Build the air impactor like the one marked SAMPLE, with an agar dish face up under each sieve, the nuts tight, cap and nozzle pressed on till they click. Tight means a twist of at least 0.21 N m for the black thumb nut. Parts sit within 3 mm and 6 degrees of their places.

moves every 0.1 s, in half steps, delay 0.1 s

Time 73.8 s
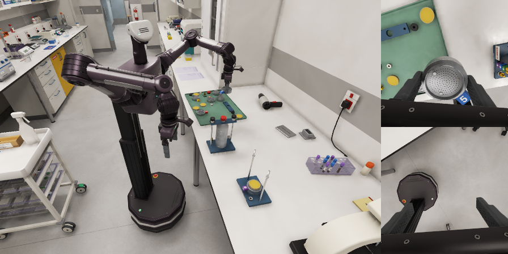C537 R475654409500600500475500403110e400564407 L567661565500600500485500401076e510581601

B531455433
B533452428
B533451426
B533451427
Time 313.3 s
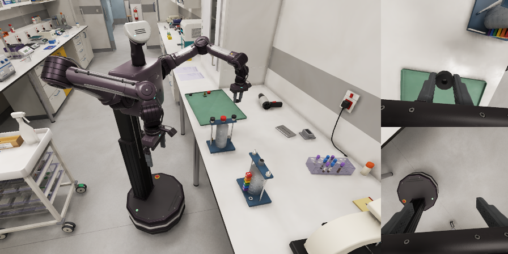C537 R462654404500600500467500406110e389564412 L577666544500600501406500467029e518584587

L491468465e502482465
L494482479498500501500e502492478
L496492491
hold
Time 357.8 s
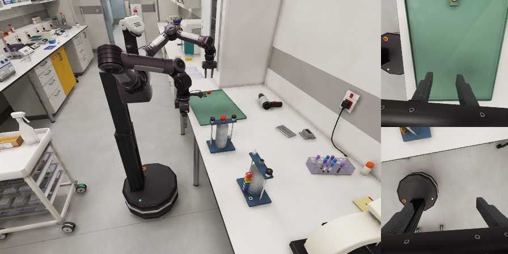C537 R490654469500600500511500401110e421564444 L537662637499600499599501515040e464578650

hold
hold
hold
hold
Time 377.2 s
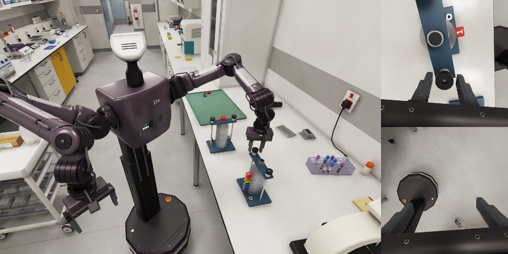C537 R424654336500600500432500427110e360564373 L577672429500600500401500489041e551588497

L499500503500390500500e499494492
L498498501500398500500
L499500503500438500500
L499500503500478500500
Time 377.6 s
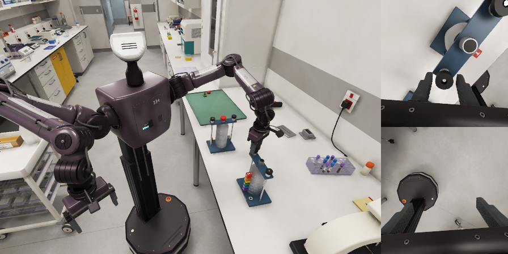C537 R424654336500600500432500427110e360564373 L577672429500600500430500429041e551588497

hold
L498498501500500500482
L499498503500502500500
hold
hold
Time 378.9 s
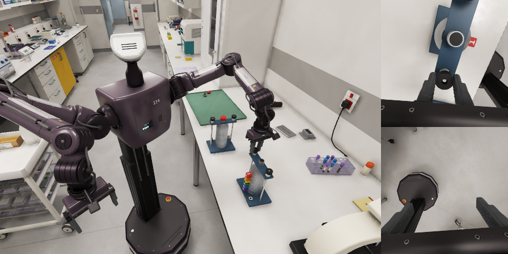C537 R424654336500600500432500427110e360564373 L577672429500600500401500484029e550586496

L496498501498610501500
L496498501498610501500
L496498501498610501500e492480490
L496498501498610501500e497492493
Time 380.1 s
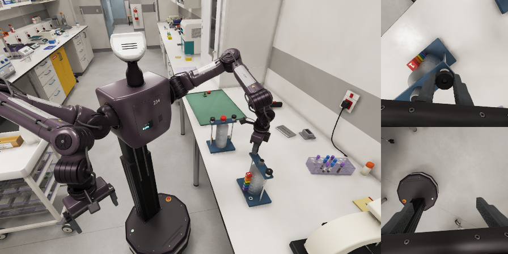C537 R425654336500600500432500427110e360564373 L578672429500600500571500570029e548581495

L495498504498608501500e502504495
L497498503500610500500
L498498505501610502500e504506494
L498498505501610502500
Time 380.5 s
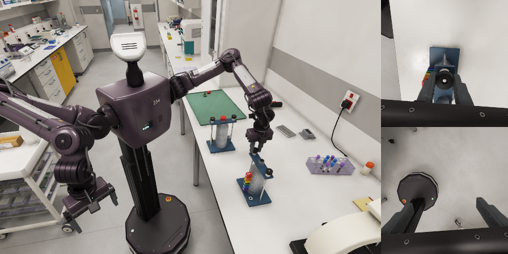C537 R424654336500600500432500427110e360564373 L577672429500600500600500494029e548581495

L498496505500602500500
L498496505500562500500
L498496505501522502500
hold
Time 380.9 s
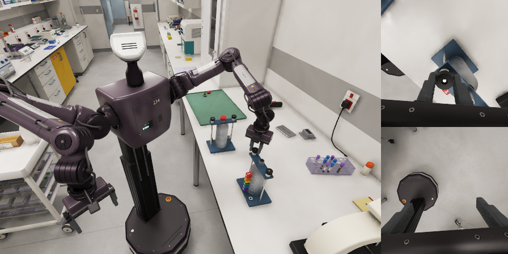C537 R424654336500600500432500427110e360564373 L577672429500600500580500439029e548580495

hold
L498496505500498500511
hold
hold
hold
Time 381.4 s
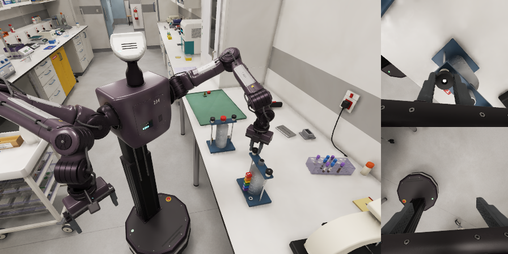C537 R424654336500600500432500427110e360564373 L577672429500600500579500439036e548580495

hold
hold
L500500500500492500500
L500500500500454500500
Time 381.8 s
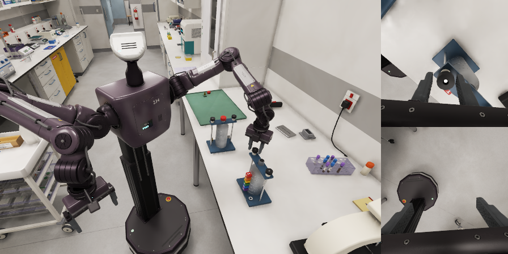C537 R424654336500600500432500427110e361563373 L577672429500600500581500441040e548580495

L498500501500412500500
L499500503500392500500
L499498503500390500500
L499498503500390500500
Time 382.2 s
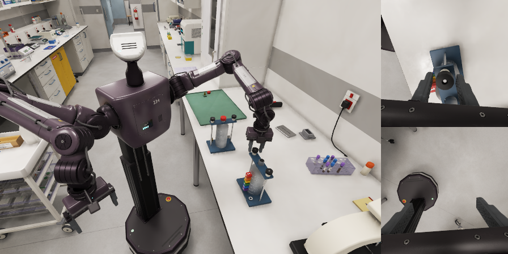C537 R424654336500600500432500427110e360564373 L577672429500600500599500511040e550585496

L497500503500390500500
L499500503500392500500e505512496
L499498503500392500500
L498498501502390499500e501502491
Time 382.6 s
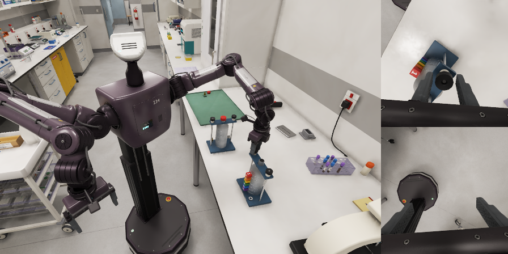C537 R424654336500600500432500427110e360564373 L577672429500600500567500574040e551587497

L499500503502390499500e498496490
L498498501500390500500
L497498503500390500500e500500496
L500498504500390500500e500494494
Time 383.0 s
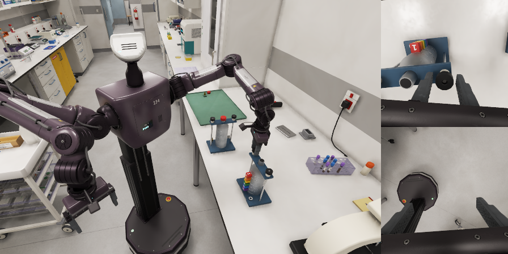C537 R424654336500600500432500427110e360564373 L577672429500600500478500598040e551588497

L499498503500390500500
L496500501500390500500e500498494
L499500503500392500500
L498496501500392500500e502504493
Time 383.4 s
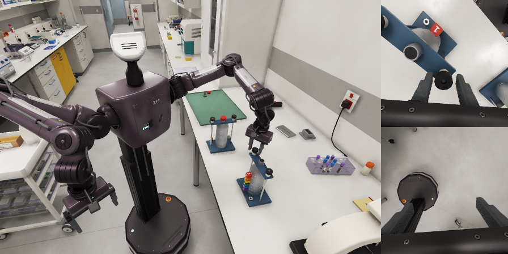C537 R424654336500600500432500427110e360564373 L577672429500600500419500558040e551588497

L499500503501390502500e499496492
L499498503500390500500
L499498503502390499500e502506495
L499500503500390500500e499496492
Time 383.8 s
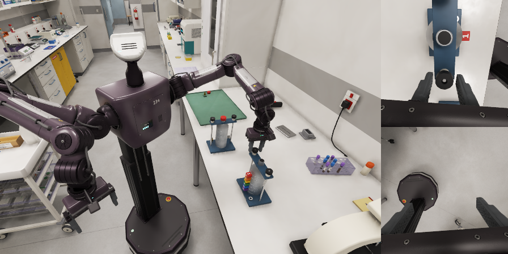C537 R424654336500600500432500427110e360564373 L577672429500600500405500468040e551588497

L498498501500398500500
L497498503500438500500
L497500503500478500500
hold
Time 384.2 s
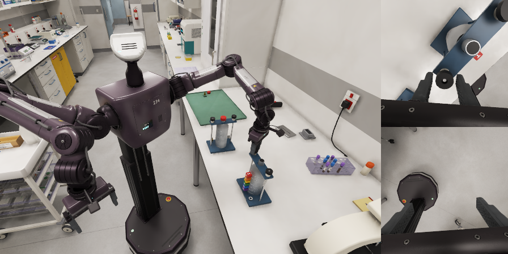C537 R424654336500600500432500427110e360564373 L577672429500600500431500427040e551589497

L499498503500500500483
hold
hold
hold
hold
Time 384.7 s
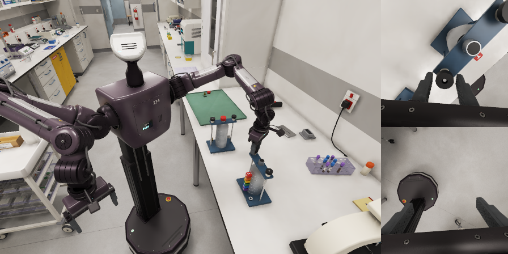C537 R424654336500600500432500427110e360564373 L577672429500600500432500427033e551589497

hold
L499500503500508500500e498492490
L499500503500548500492e496486491
L499500503498588501500
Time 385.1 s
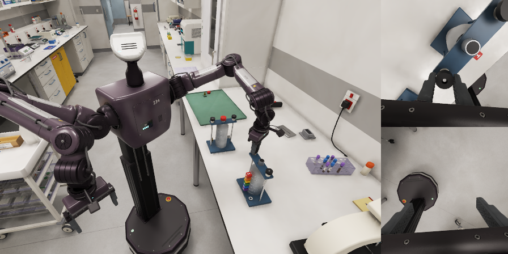C537 R424654336500600500432500427110e360564373 L577672429500600500421500439029e551587496

L498500501500606500500
L498500501500610500500e494484490
L498498501498610501500
L498498501498610501500
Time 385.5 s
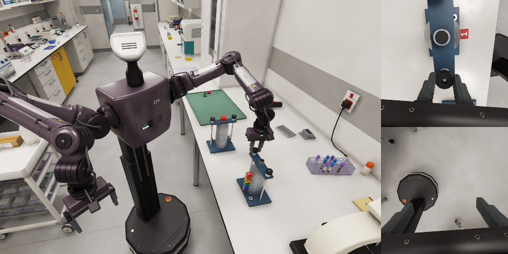C537 R424654337500600500432500427110e361564373 L577672429500600500401500516029e550584496

L496498501498610501500e492482490
L496498501498610501500
L496498501500610500500e500498494
L496498501500610500500
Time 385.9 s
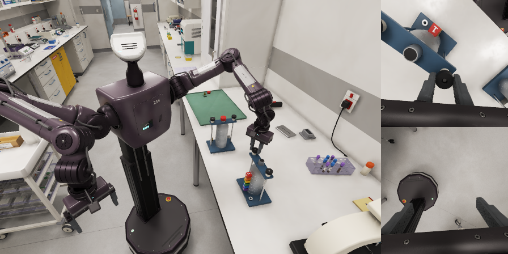C537 R425654336500600500432500427110e360564373 L578672429500600500446500584029e548581495

L494498502498610501500e503504497
L494498502498610501500
L494498502498608501500e502504495
L495498504498608501500
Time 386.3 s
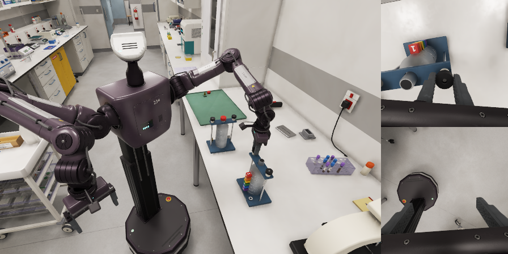C537 R425654336500600500432500427110e360564373 L578672429500600500526500597029e548581495

L495498504499610503500e502504495
L495498504500610500500
L495498504500610500500e500500494
L495498504501610502500e502506495
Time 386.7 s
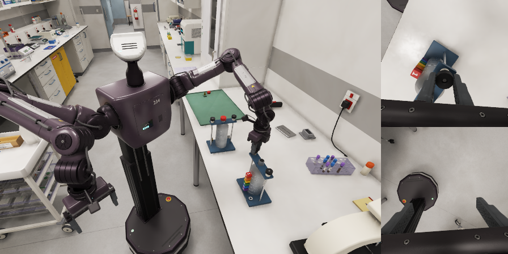C537 R424654336500600500432500427110e360564373 L578672428500600500589500545029e548581495

L496498506501610502500
L496498506499608503500e502502495
L498498505500608500500
L498498505500602500500e500500494
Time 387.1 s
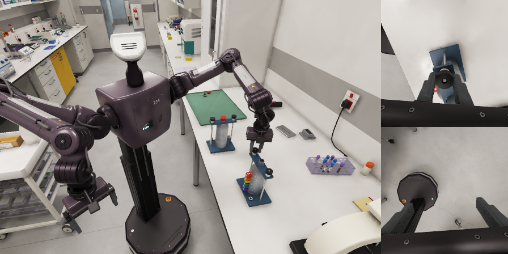C537 R424654336500600500432500427110e360564373 L577672428500600500597500474029e548581495

L498498505501564502500
hold
hold
hold
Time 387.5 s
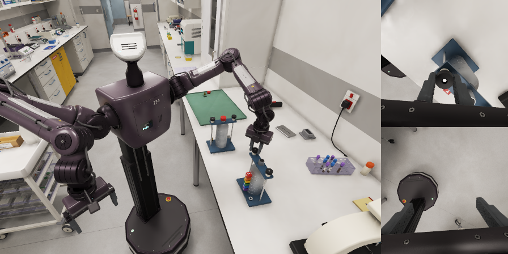C537 R424654336500600500432500427110e360564373 L577672429500600500579500439029e548581495

L498498505500500500511
hold
hold
hold
hold
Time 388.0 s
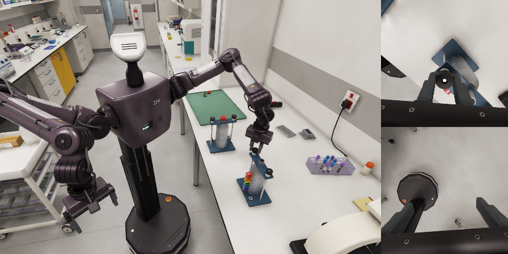C537 R424654336500600500432500427110e360564373 L577672429500600500579500439031e548581495

hold
L501498502500474500500
L500500500501430502500
L499500503501400502500
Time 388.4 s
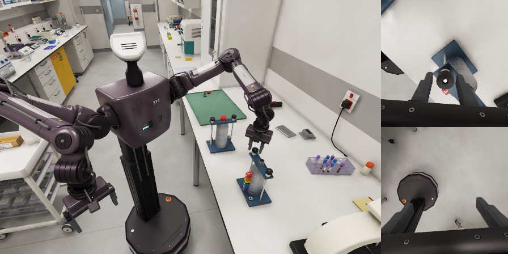C537 R424654336500600500432500427110e360564373 L577672429500600500588500452040e548581495

L499498503500392500500
L499498503500390500500
L499498503502390499500
L499498503502390499500e505510496
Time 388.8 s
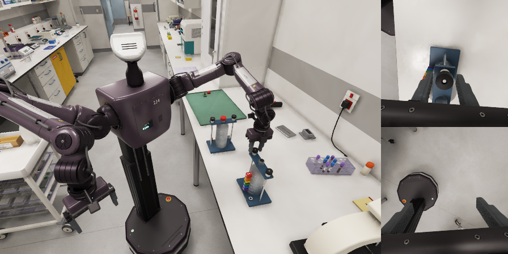C537 R424654336500600500432500427110e360564373 L577672429499600500591501541040e551587496

L498500501500390500500
L498500501500390500500e500500496
L499500503502390499500
L499496503502392499500e501504497
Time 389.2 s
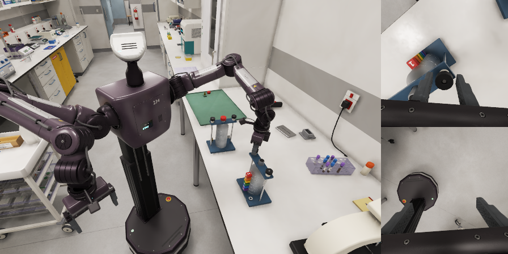C537 R424654336500600500432500427110e360564373 L577672429499600500530500595040e551588496

L497498503500392500500e499496496
L499498503500390500500e498494494
L499500503500390500500
L498500501502390499500e502502493
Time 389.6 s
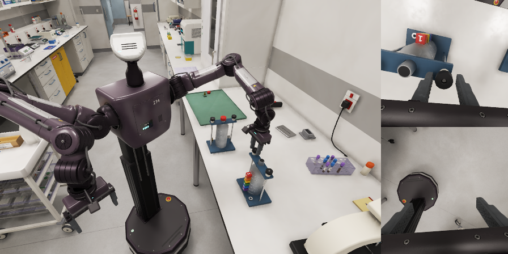C537 R424654336500600500432500427110e360564373 L577672429499600500450500587040e551588497

L499500503502390499500e499494492
L498498501500390500500
L497498503500392500500e500498494
L499498503500392500500
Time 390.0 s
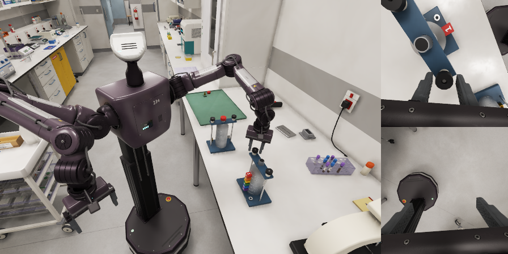C537 R424654336500600500432500427110e360564373 L577672429500600500402499521040e551588497

L498498501500390500500e502502493
L497500503500390500500e499496492
L499498503500390500500
L499498503500414500500e502504495
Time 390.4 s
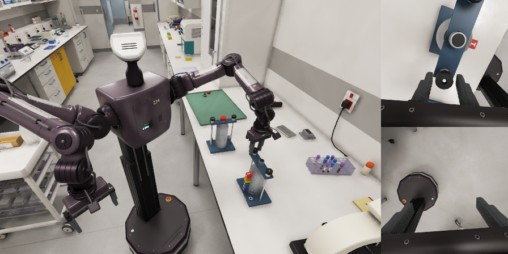C537 R424654336500600500432500427110e360564373 L577672429500600500419500441040e551588497

L499500503500460500500
hold
L497500503500500500500
L499498503500500500483
hold
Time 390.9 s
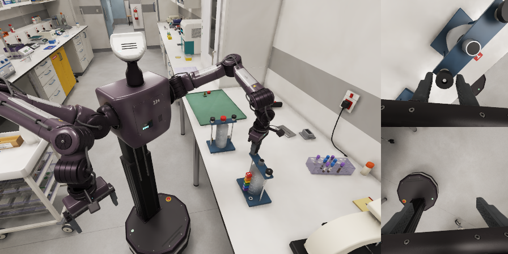C537 R424654336500600500432500427110e360564373 L577672429500600500431500428040e551588497

hold
hold
hold
hold
hold
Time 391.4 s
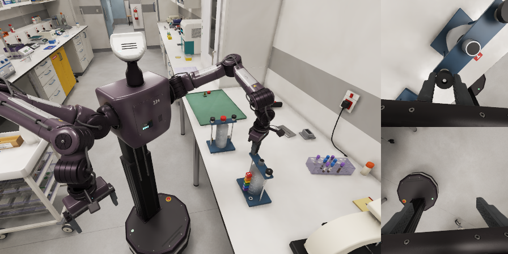C537 R424654336500600500432500427110e360564373 L577672429500600500431500428029e551588497

L499498503500500500492
L499498503500524500500
L499498503500570500500
L499498503500600500500e495486491
L499498503500608500500
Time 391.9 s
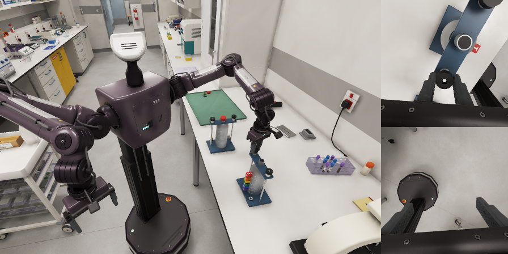C537 R424654336500600500432500427110e360564373 L577672429500600500406500465029e550587496

L499498503498610501500
L496498501498610501500e494482490
L496498501500610500500
L496498501500610500500
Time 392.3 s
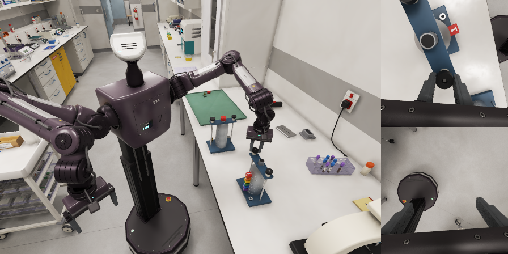C537 R425654336500600500432500427110e360564373 L578672429500600500411500546029e549583495

L496498501498610501500
L497498503498610501500
L497498503500610500500
L497498503500610500500e502506495
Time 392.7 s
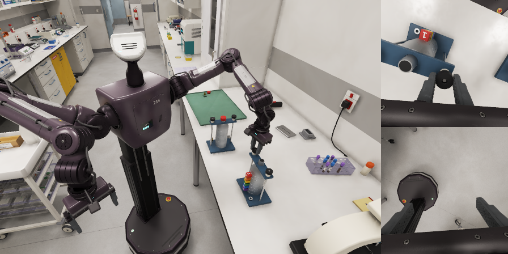C537 R425654336500600500432500427110e360564373 L578672429499600500465500594029e548581495

L497498503500610500500
L497498503498610501500e503504497
L497498503498610501500
L497498503498610501500e503506497
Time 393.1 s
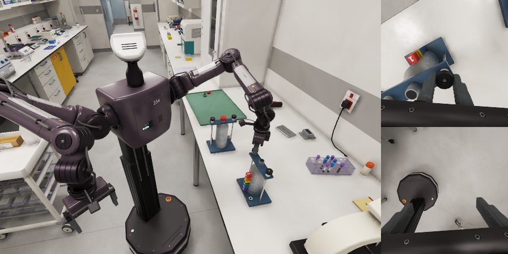C537 R424654336500600500432500427110e360564373 L578672429500600500555500583029e548581495

L497498503498610501500
L497498503498610501500e500502496
L497498503498610501500e503504497
L497498503498608501500
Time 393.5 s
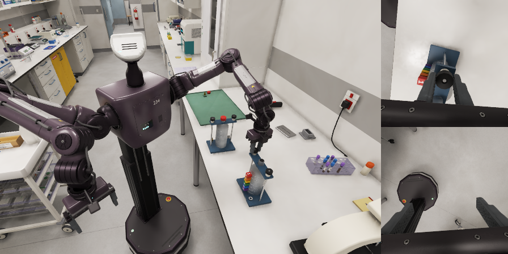C537 R424654336500600500432500427110e360564373 L577672429500600500599500514029e548582495

L498498505498608501500e502502495
L498498505500610500500
L498498505500586500500
L498498505500540500500
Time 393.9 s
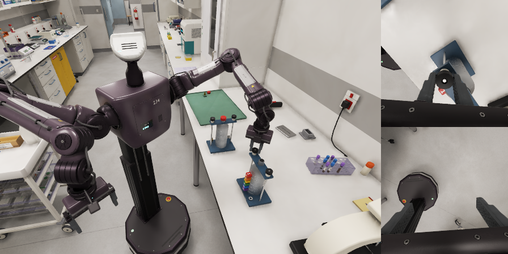C537 R424654336500600500432500427110e360564373 L577672429500600500582500442029e548580495

hold
hold
L498498505500500500511
hold
hold
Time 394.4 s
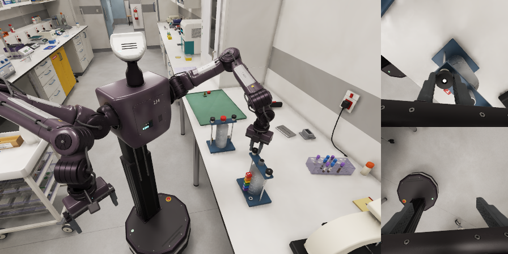C537 R424654336500600500432500427110e360564373 L577672429500600500579500438029e548580495

hold
L499498503
hold
L498498501500492500500
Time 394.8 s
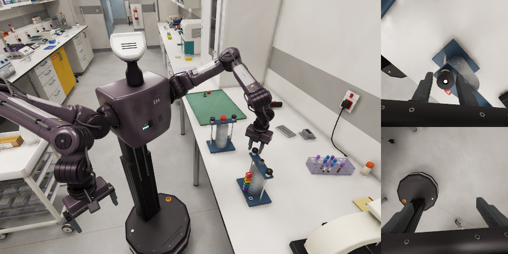C537 R424654337500600500432500427110e360564373 L577672429500600500579500439040e548580495

L498498501500454500500
L498500501500412500500
L499500503500392500500
L499498503500390500500
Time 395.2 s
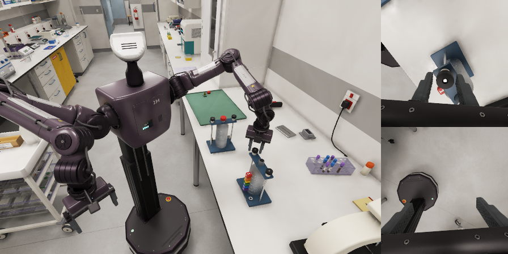C537 R424654336500600500432500427110e360564373 L577672429500600500598500479040e549584496

L499498503500390500500
L499500503500390500500e505512496
L499498503500390500500
L498498501500392500500
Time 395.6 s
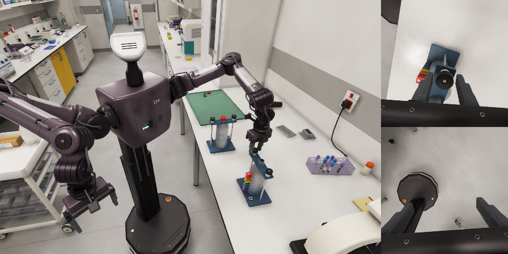C537 R424654336500600500432500427110e360564373 L577672429500600500581500559040e551587497

L499500503500390500500e502504493
L499500503503390501500
L497498503502390499500e502502493
L497498503500390500500e500498496
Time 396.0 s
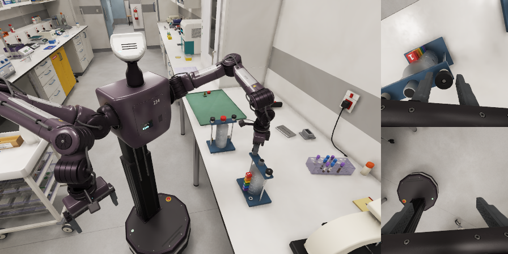C537 R424654336500600500432500427110e360564373 L577672429499600500521500598040e551588496

L498498501500392500500e498494494
L499498503500392500500
L499498503500390500500e502502495
L499500503500390500500e500496494
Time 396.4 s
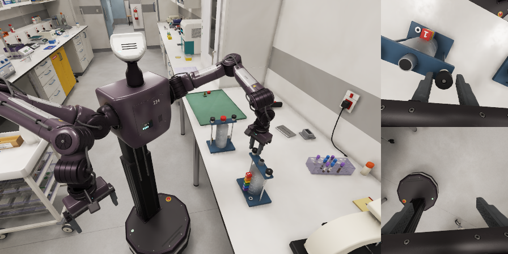C537 R424654336500600500432500427110e360564373 L577672429500600500433500574040e551588497

L498500501500390500500
L497500503500390500500e499498492
L499498503502390499500
L498496501500390500500e502504495
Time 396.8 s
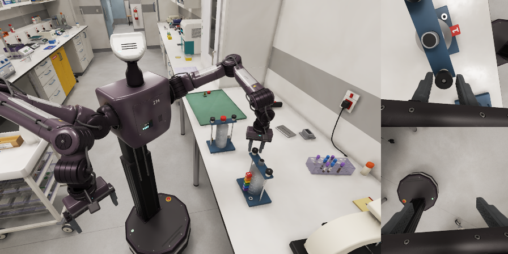C537 R424654336500600500432500427110e360564373 L577672429500600500401500511040e551588497

L499500503500390500500e500496494
L499500503500398500500
L499498503500436500500
hold
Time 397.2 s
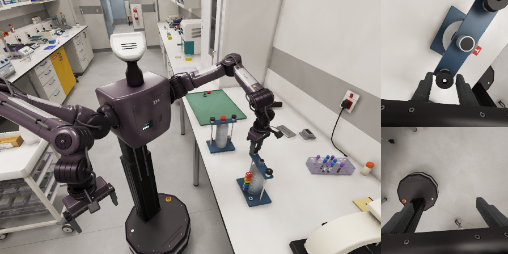C537 R424654336500600500432500427110e360564373 L577672429500600500428500430040e551588497

hold
L498498501500500500483
hold
hold
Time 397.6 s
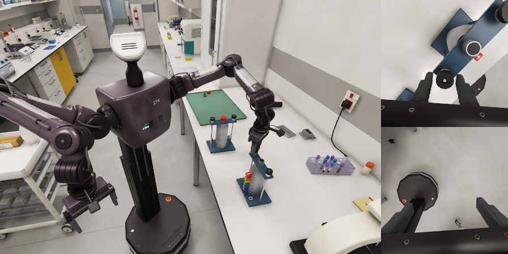C537 R424654336500600500432500427110e360564373 L577672429500600500431500428040e551588497

hold
hold
hold
L497500503498508501493e498494494
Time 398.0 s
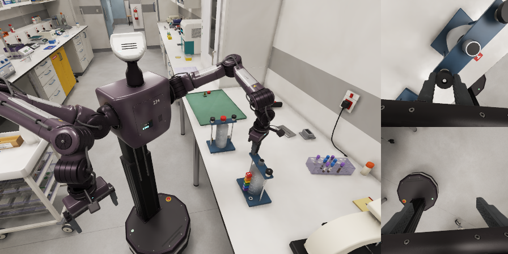C537 R424654336500600500432500427110e360564373 L577672429500600500431500428029e551588496

L497500503498548501504e496488495
L497500503498588501500
L497500503498606501500
L497498503498610501500e494484490
